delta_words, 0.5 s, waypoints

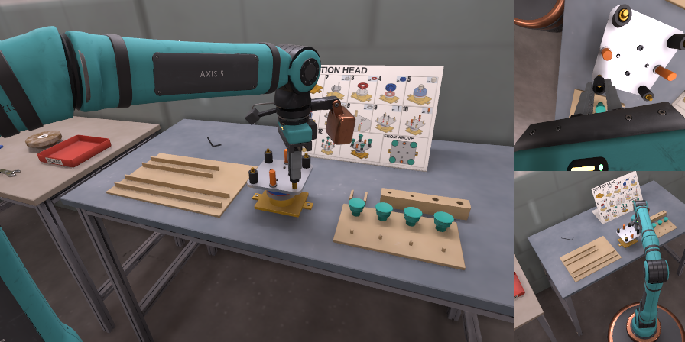R 57 358 599, 0 100 0, -14 0 99, 21. Camera 1315, -4 51 86, 100 8 0

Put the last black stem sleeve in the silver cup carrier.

R down 21 tipaway 0 close 21
